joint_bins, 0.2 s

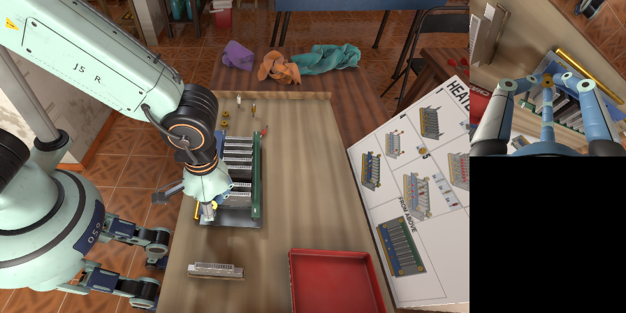R joints 0 11 114 0 45 -97, 407 -3 97, 1 0 -100, -11 99 0, 20, tips 0 -18 147, 15 10 147, -16 9 147. Torso joints 217. Base. Camera 488 -250 566, -6 63 -77, 100 5 -3

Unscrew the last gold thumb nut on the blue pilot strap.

128 128 127 127 129 199 49 128 125 128 130 129 128 126 129 128 128 128 128 128
